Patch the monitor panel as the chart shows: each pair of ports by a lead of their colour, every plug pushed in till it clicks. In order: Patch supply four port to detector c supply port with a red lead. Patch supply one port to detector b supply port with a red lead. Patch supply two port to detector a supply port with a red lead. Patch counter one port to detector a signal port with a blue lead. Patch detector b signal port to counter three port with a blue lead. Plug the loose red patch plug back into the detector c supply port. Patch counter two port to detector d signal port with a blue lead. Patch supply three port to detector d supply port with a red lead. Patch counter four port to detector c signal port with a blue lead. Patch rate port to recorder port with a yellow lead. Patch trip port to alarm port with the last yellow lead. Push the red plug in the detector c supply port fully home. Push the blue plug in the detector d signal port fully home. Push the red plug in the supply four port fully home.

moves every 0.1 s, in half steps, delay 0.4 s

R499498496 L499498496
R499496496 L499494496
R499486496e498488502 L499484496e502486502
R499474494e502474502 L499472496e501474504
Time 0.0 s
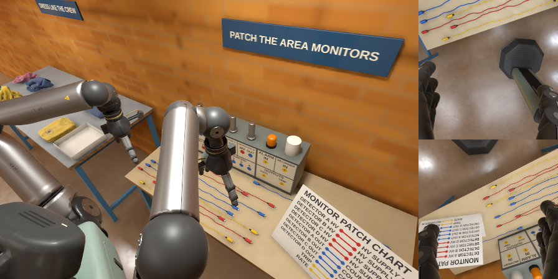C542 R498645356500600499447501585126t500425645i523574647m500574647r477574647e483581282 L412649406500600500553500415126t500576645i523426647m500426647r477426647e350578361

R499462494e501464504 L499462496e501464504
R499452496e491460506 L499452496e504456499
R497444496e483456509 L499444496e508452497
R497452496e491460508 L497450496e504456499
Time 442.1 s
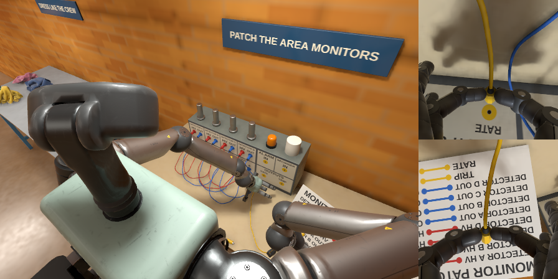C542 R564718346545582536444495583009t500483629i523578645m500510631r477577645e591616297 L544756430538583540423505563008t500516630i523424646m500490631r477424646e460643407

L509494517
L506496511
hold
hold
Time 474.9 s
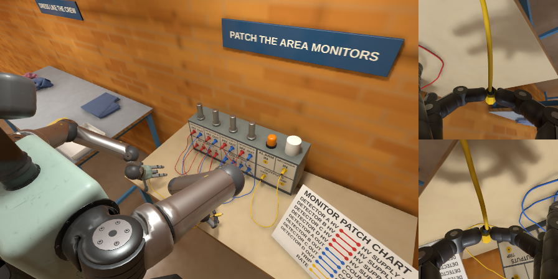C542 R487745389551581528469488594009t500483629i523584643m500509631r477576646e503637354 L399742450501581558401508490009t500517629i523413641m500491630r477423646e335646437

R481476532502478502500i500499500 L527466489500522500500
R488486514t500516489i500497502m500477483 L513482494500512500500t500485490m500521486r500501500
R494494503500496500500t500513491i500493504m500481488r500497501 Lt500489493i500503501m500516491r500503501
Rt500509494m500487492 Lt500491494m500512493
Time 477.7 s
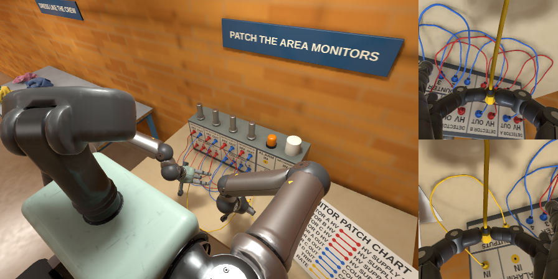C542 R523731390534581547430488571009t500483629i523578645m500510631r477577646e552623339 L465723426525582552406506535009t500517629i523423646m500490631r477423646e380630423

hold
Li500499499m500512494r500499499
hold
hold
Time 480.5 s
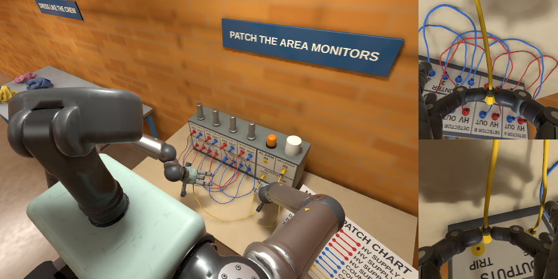C542 R557754417521580555419483556008t500484629i523577645m500510632r477576645e562641325 L466723426525582552407507535009t500517629i523422645m500490631r477422645e384630421

hold
hold
hold
hold
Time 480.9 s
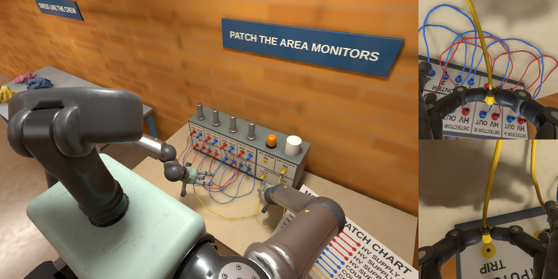C542 R562756417521581556418483555008t500484630i523577646m500509632r477576646e562642324 L466723426525581552407507535009t500517629i523422645m500490631r477422645e384630421

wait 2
R507492505498496502500
R515486514497492505500
R519484517497492505500t500511494i500500499m500483489r500501499
R519488517496494503500t500510494m500484490
R517492515
R510494512i500501500
R503496506
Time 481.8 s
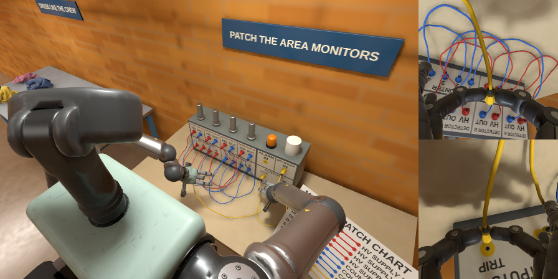C542 R563755419518582555417483553008t500484630i523577646m500509632r477576646e562641325 L466723426525581552407507535009t500517629i523422645m500490631r477422645e384630421

Lm500511495
hold
hold
hold
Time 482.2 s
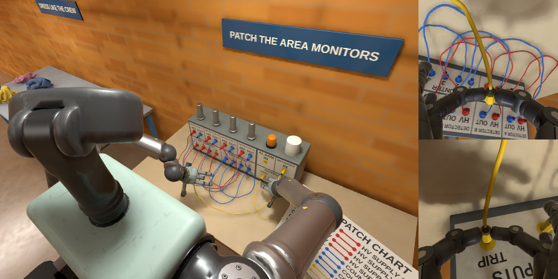C542 R566753422516583554416482551008t500484630i523577645m500510632r477577645e561641327 L467723426525582552407507535009t500517629i523422645m500490631r477422645e384630421

hold
hold
R504498501
R507498505
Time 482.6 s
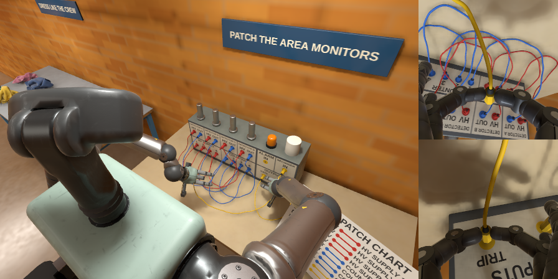C542 R566753423516582554416482551008t500484630i523578645m500510632r477577645e560641327 L467723426525581552407507535009t500516629i523422645m500490632r477422645e384630421

R507498505500498502500
R505498505
R507496507500496500500
R508496509t500512493m500482488
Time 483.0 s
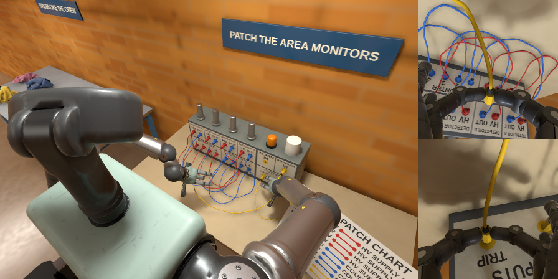C542 R567753423516582554416482551008t500484630i523578645m500510632r477577645e560641327 L466723426525581552407507535009t500516629i523422645m500490632r477422645e384630421

R507496507500498498500t500513492m500479486r500501500 Lm500512493
R505496505t500515491m500477484
Rt500517490m500475481
R505496505500500500500t500518489m500473479
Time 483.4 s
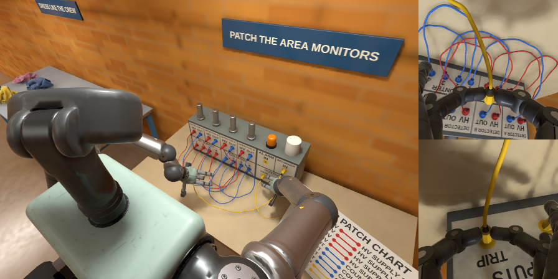C542 R568753424514583555415482549008t500484629i523578645m500510632r477577645e559642328 L466723425525581552407507535009t500516629i523422645m500490632r477422645e384630421

Rt500519488m500472478
hold
R503496504t500518488
R502496502t500514491i500507497m500479484r500506497
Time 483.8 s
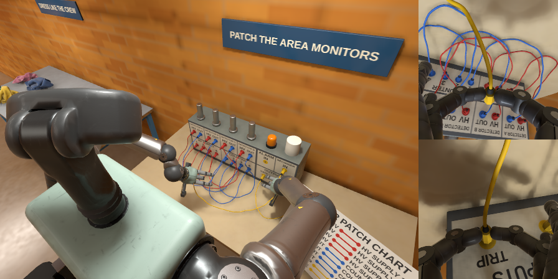C542 R568753425514583555414482549008t500484629i523578645m500510632r477578645e558642328 L466723425525581552407507535009t500516629i523422645m500490632r477422645e384630421

R500498498t500504497i500515491m500495494r500514492
Rt500497499i500523485m500507498r500518489
Rt500496500i500517488m500509499r500517489
R495498495500502500500t500495500i500512491m500509500r500513490
R490498492500506500500i500506495
R490498490498508500500t500499500i500503498m500501500
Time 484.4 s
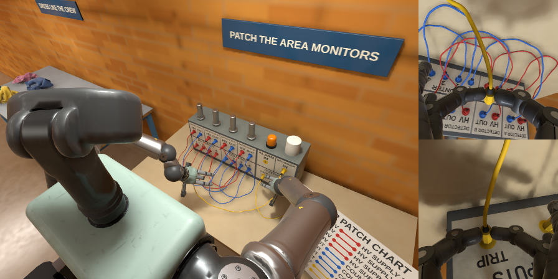C542 R568754425514582555414482549008t500484629i523584643m500510632r477583642e559642328 L466723426525582552407507535009t500516629i523422645m500490632r477422645e384630421

R490500490498506500500
R493498493500504500500r500502498
hold
hold
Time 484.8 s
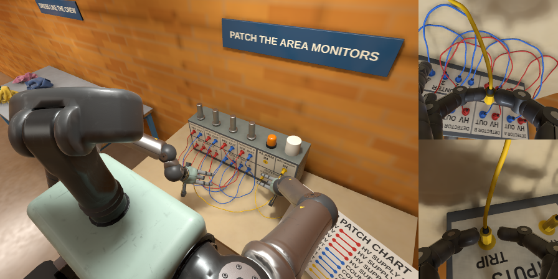C542 R568754424515582555415482550021t500480629i523602629m500519630r477600631e559642328 L467723426525582552407507535009t500516629i523422645m500490632r477422645e384630421

R503498495t500502500m500499500r500505496
Rt500505500m500495500
hold
Rt500504500m500495500
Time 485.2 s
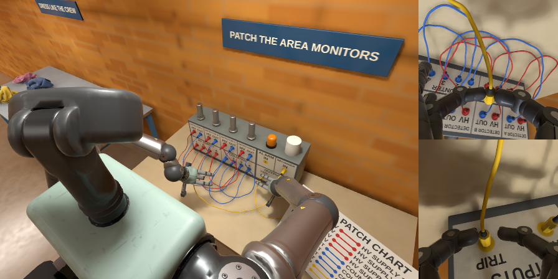C542 R566754423517583554417482553021t500480629i523603629m500518630r477598633e559642327 L466723426525582552407507535009t500516629i523422645m500490632r477422645e384630421

Rt500503500m500495500
Rt500503500m500495500
Rt500503500m500495500
Rt500501500m500498500
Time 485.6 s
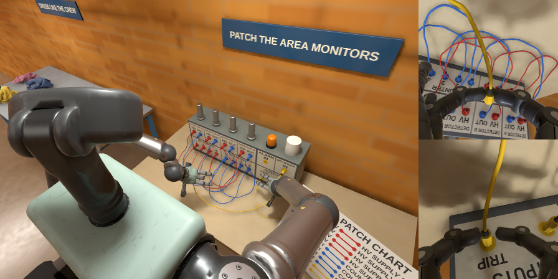C542 R567754423517583554417482553014t500483629i523603629m500515630r477601631e559642327 L466723426525582552407507535009t500516629i523422645m500490632r477422645e384630421

Rt500502499i500499501m500497499
Rt500504498i500495504m500494497r500497502
Ri500494505r500495504
Rt500506496i500494505m500490495r500495504
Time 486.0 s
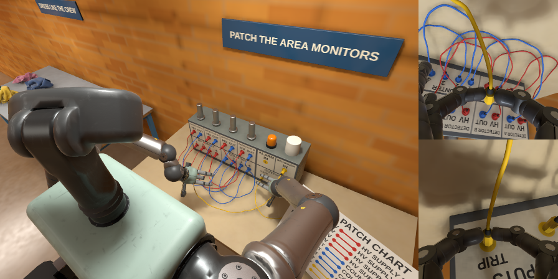C542 R567754423517583554417482553006t500486629i523603629m500510630r477602630e559642327 L466723426525582552407507535009t500516629i523422645m500490632r477422645e384630421

Rt500509494i500494505m500486491r500496503
Rt500510494i500494505r500497502
Ri500493505r500498502
R502494502t500512493i500494504m500483489r500499501 Lt500492495m500513492
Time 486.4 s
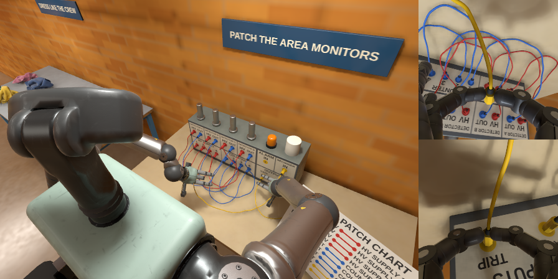C542 R567754423517583554417482553005t500486630i523598633m500509631r477595635e559642327 L466723426525582552407507535009t500516629i523422645m500490632r477422645e384630421

R503492506t500514491m500480486
R506492509t500515490i500495503m500478484
R509492515t500517488i500495503m500475481r500499501
R511492516t500519487i500495503m500473479
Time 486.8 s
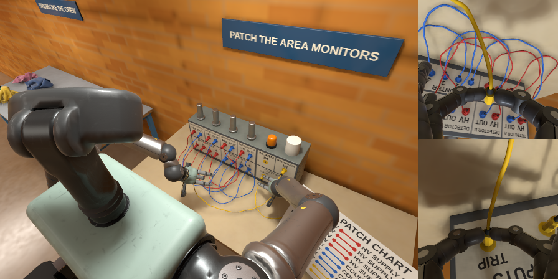C542 R567754423517583554417482553005t500486630i523592638m500509631r477590640e560642327 L466723426525581552407507535009t500516629i523422645m500490632r477422645e384630421

R513492518t500519486i500496502m500472477
R511494518i500497502
R512494520t500520485i500497501
hold
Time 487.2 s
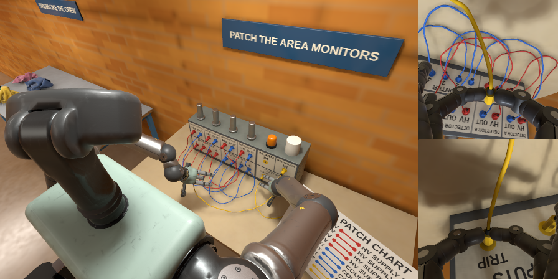C542 R567753423516583553417482553005t500486630i523586641m500509631r477589640e559643328 L466723425525581552407507535009t500516629i523422645m500490632r477422645e384630421

hold
Ri500497501
hold
R511494518t500519486i500497501m500472478
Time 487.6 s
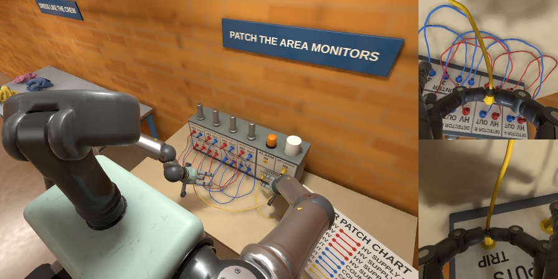C542 R568753424516583553417482553005t500486630i523582644m500509630r477589640e558643329 L466723425525581552407507535009t500516629i523422645m500490632r477422645e384630421

R505494507t500514490i500505498m500479485r500504497e497494507
R499496496t500503497i500516491m500495496r500506495
R499500494t500494500i500518489m500508500r500512491
Rt500493500i500518487m500511500r500512491
R493496493t500492501m500512502
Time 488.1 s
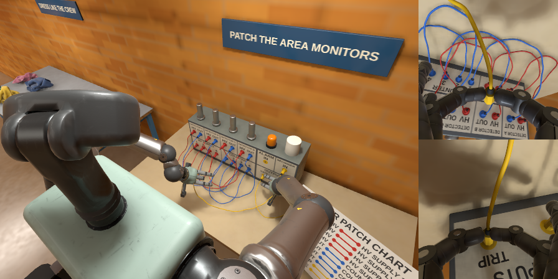C542 R568753424516583553417482553005t500486630i523579644m500509630r477589640e558643329 L466723425525581552407507535009t500516629i523422645m500490632r477422645e384630421

R488494492t500496500i500509492
R491496493i500503497m500502500
Ri500501499m500499500
hold
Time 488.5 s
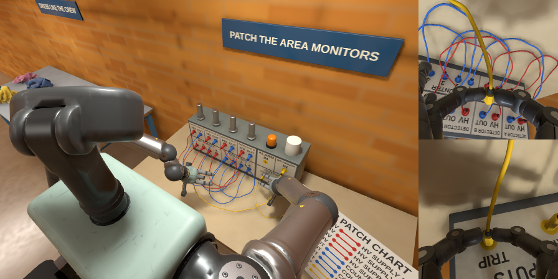C542 R568754424517583554417482553012t500483629i523595635m500513629r477599632e559642328 L467723426525582552407507535009t500516629i523422645m500490632r477422645e384630421

hold
R490486488t500498500m500501500
R476474478m500502500
R458468471
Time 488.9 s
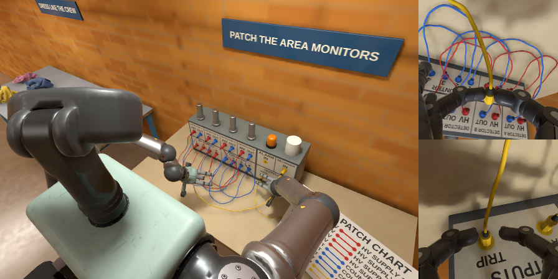C542 R566753423517583554417482553023t500479629i523603628m500520631r477603629e560641328 L466723425525581552407507535009t500516629i523422645m500490632r477422645e384630421

R442468468e519476493
R431466467e515476495
R430466461e515480493
R437462454e518476489
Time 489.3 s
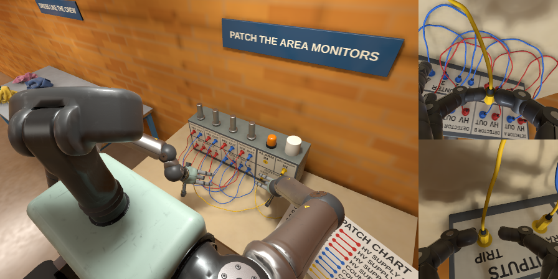C542 R564751421517583554417482553024t500478629i523603628m500520631r477603629e563639326 L467723426525582552407507535009t500516629i523422645m500490632r477422645e384630421

R446456448
R450454446
R452454447
R462462456
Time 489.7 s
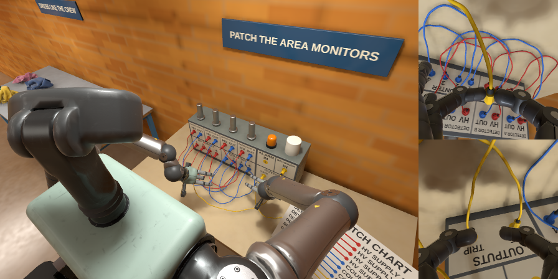C542 R550744414517583554417482553026t500477629i523603628m500521631r477603629e567634323 L466723426525581552407507535009t500516629i523422645m500490632r477422645e384630421

R474474468
R487486484
hold
hold
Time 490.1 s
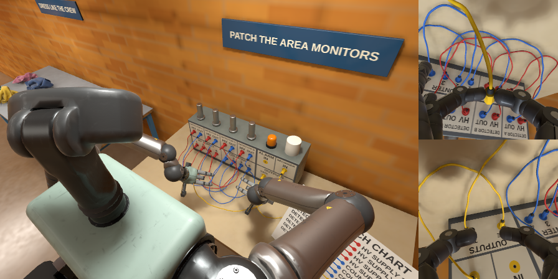C542 R539734403517583554417482553026t500477629i523603628m500521631r477603629e572629319 L466723426525581552407507535009t500516629i523422645m500490632r477422645e384630421

hold
R504494487 L515498495500502500500
R510488476500504498500e509488492 L535496494500504498500
R520480464500506498500e515482483 L562494493499508496500
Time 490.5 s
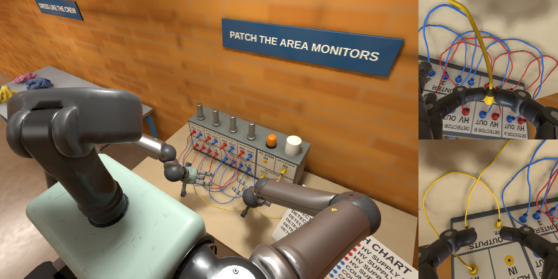C542 R535731399517583554417482553026t500477629i523603628m500521631r477603629e573628318 L466723426525582552407507535009t500516629i523422645m500490632r477422645e384630421

R526476453499508496500 L584494493499510494500
R532470440499510496500 L598494493497512494500
R537464431499512496500 L606494490497512494500e578508507
R538462426497512494500 L610492489497514492500e578504503
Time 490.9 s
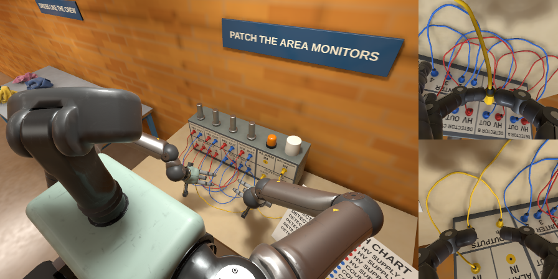C542 R536730397518583553418483554026t500477629i523603628m500521631r477603629e574627317 L470723425527582551407507536009t500516629i523422645m500490632r477422645e387631422

R538464426497512494500 L610492489497514492500t500491495m500516489e577504499
R536462429497512494500 L608492493497514492500t500489494m500519487e576504495
R536464429497512494500 L606494492497512492500t500488492m500521485e576504491
R537462431497514494500 L606494492497512492500t500486491m500523483
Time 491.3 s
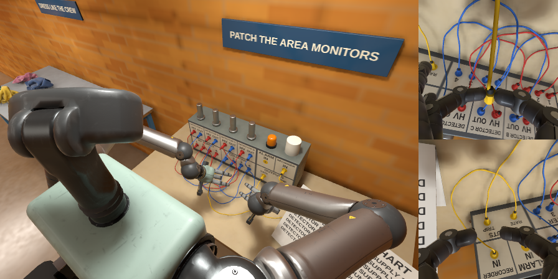C542 R543723385523582552421485560026t500477629i523603628m500521631r477603629e580623308 L491722424534581547411512544009t500516629i523422645m500490632r477422645e401634423

R537464431497514494500e515476457 L605494494497514494500t500484489m500525480
R537462431497512494500e512472455 L594500504497512494500m500526479
R535464431497512494500e512476453 L584510514497510494500
R530470440497510496500e509478456 L561520524
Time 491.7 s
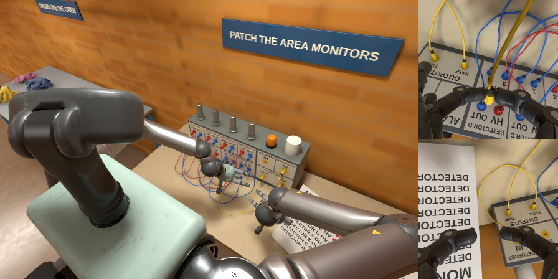C542 R551715369531582548426489567026t500477629i523603628m500521631r477603629e585617296 L515722422542580542416517552008t500516629i523422645m500490631r477422645e418634423

R526472451497510496500e506482464 L544524533
R516480465497508496500e502492477 L526522530500502498500
R508486478e502490486 L514516524
R502494487e501492494 L504512513
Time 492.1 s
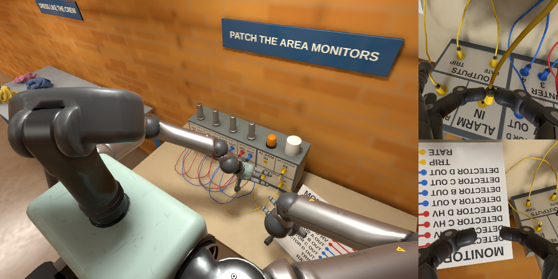C542 R560708354538582543433492573026t500477629i523603628m500521631r477603629e588612285 L536723423548580536422521558008t500516629i523422645m500490631r477422645e432635419

Re500498500 Lt500486491i500501501m500522483r500501501
R498496500 Lt500490494i500504502m500517489r500504502
Lt500492495i500503501m500513491r500503501
Li500501500r500501500
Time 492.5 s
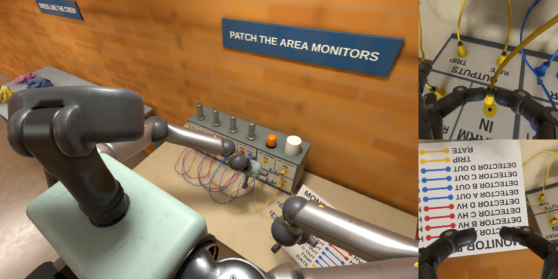C542 R565703346541582540436494577026t500477629i523603628m500521631r477603629e589609278 L544727429550580535423522560008t500516629i523422645m500490631r477422645e439637416

Li500499499r500499499
R494498501 L494498501
hold
hold
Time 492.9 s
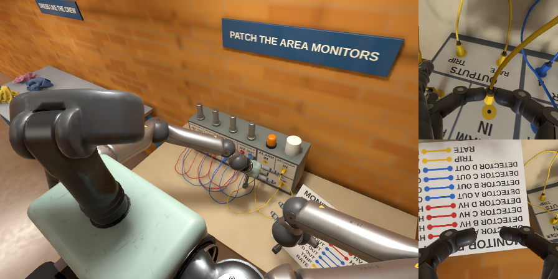C542 R565703345541582540436494577026t500477629i523603628m500521631r477603629e589609278 L545728430550579535423522560009t500516629i523425646m500490631r477425646e439638416

Li500499500r500498500
hold
hold
L501492508498502500500
L505488519496504503500
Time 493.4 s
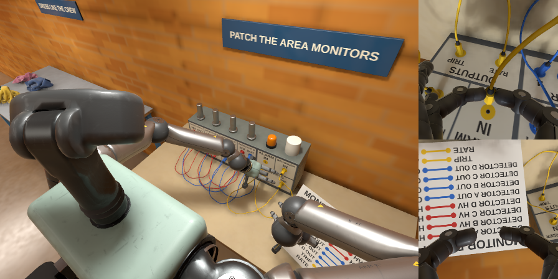C542 R565703346541582540436495577026t500477629i523603628m500521631r477603629e589609278 L544728430550579535423522560009t500516629i523423645m500490631r477423645e438638416

L510486525496506503500
L512488522496506503500
L509492519
L506496513
R496498499 L503498506
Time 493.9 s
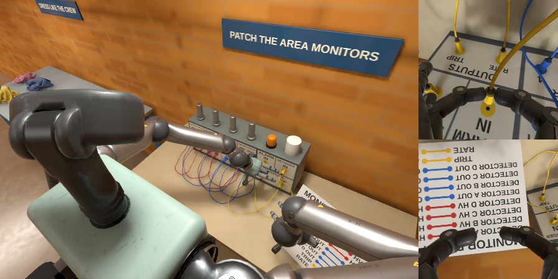C542 R565703346541582540436495577026t500477629i523603628m500521631r477603629e589609278 L545727433550581532424522561009t500516629i523423645m500490631r477422645e439637416

hold
hold
L496498501
hold
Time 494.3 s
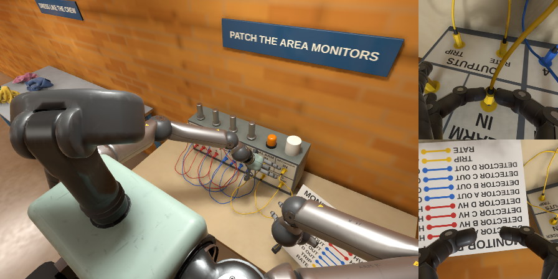C542 R565703346541582540436495577026t500477629i523603628m500521631r477603629e589609278 L548726437549582530425522562009t500516629i523423645m500490631r477422645e442636415

L499498504
L501498506
L503498508
L504498510
L506498511500502498500t500491495i500499500m500516490
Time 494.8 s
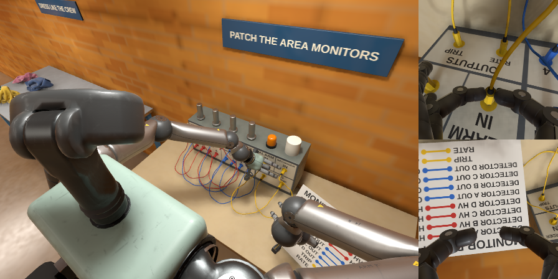C542 R564703346541582540436495577026t500477629i523603628m500521631r477603629e589609278 L548726437549581530425522562009t500516629i523423645m500490631r477422645e442636415

L506496513t500489494m500519488
Lt500487492m500521485
L504496510502500500500t500486491m500523483
Lt500484490m500525481
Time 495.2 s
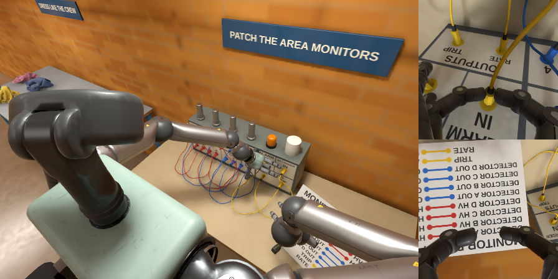C542 R564703345541582540436495577026t500477629i523603628m500521631r477603629e589609278 L549726438549582530425522562009t500516629i523423645m500490631r477422645e443636415

Lt500484489m500526480
hold
hold
hold
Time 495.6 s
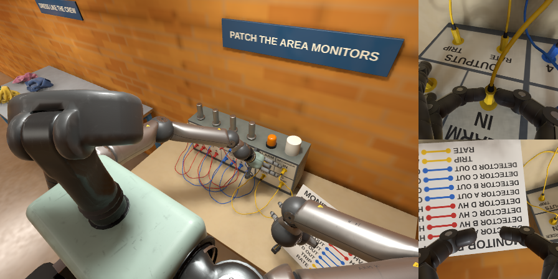C542 R564703346541582540436495577026t500477629i523603628m500521631r477603629e589609278 L550726439550581530426522563009t500516629i523422645m500490631r477422645e444636414

hold
hold
hold
L498496502
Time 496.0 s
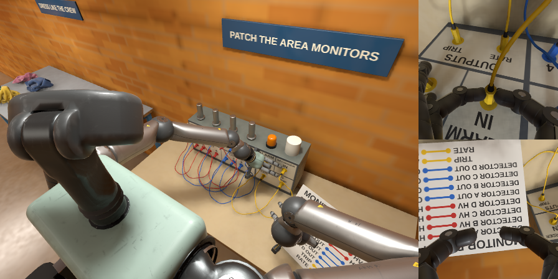C542 R564703346541582540436495577026t500477629i523603628m500521631r477603629e589609278 L550726439550581530426522563008t500516629i523422645m500490631r477422645e444636414

L498496500
L498498500
hold
L500498498
L502500498
hold
